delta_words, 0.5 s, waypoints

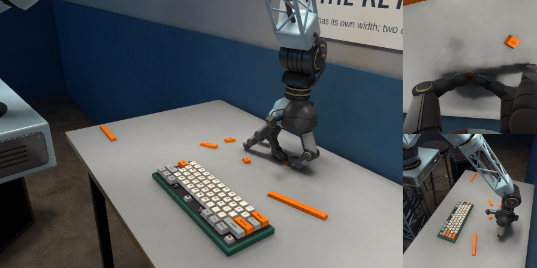R 230 427 756, 0 100 0, -60 0 80, 8, tips 0 -17 158, 30 121 161, 0 14 160, -30 125 157. Camera 437, 0 42 91, 100 -1 0

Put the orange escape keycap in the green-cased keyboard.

R right 0 close 8t500503498i500493506m500494497r500492507
